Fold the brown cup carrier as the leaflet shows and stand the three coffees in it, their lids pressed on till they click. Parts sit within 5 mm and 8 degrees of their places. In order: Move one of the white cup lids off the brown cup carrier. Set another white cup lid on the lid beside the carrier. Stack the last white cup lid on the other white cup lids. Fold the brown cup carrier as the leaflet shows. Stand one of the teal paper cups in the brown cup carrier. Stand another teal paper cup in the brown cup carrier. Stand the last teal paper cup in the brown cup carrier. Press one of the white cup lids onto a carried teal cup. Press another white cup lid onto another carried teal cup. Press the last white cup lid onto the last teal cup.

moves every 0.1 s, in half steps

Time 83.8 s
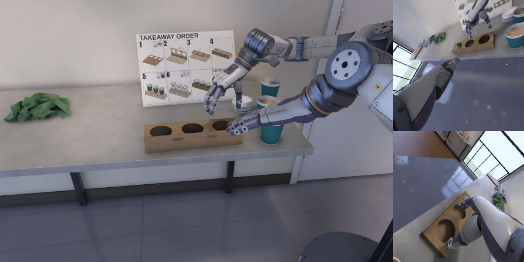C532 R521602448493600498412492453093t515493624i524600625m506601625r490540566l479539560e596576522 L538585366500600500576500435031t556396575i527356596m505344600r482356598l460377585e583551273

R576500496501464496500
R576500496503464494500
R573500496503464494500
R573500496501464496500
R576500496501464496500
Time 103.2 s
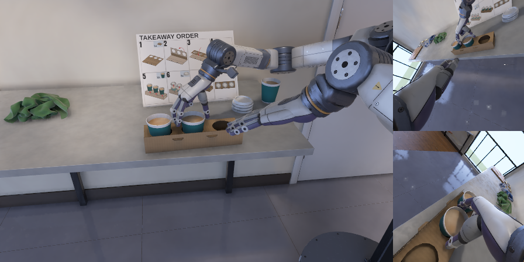C532 R493611446500600500409500458092t515493624i524601625m506600625r490541562l478539556e578582506 L538585366500600500576500435031t556396575i527356596m505344600r482356598l460377585e583551273

Rr500500504l500500503
R500496500l500500502
R500476500r500500502
R503452503l501500501
R519442517500504500500r500499501l501500501
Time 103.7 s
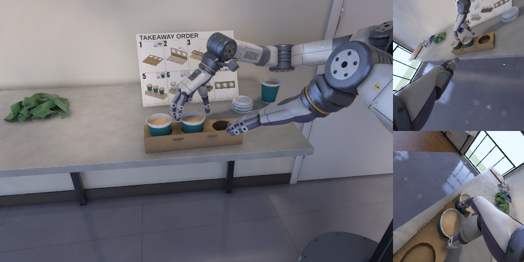C532 R494605447500600500409500458093t515493624i524601625m506601625r490541565l479539559e578580507 L538585366500600500576500435031t556396575i527356596m505344600r482356598l460377585e583551273

R539448538500510500500r500499501
R558470558499514499500
R570492568499516499500
R575504572500516500500
R578504572501516499500
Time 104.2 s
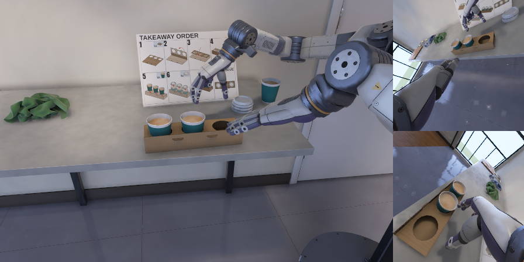C532 R511600463499600500404499471093t515493624i524601625m506601625r490540566l479539559e592576520 L538585366500600500576500435031t556396575i527356596m505344600r482356598l460377585e583551273

R578502572501516499500
R576502574499516499500
R576504574499516499500
R576504574500518500500
R576502574501518499500
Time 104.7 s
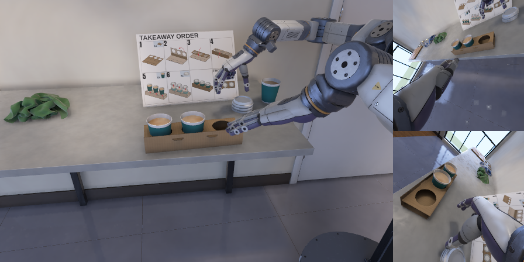C532 R531600483499600500401499486093t515493624i524601625m506601625r490540566l479539559e621560534 L538585366500600500576500435031t556396575i527356596m505344600r482356598l460377585e583551273

R576502571500516497500
R578502572499516499500
R576502574500516500500e600388482
R578502575500518500500e593404471
R578502575500518500500e589418464
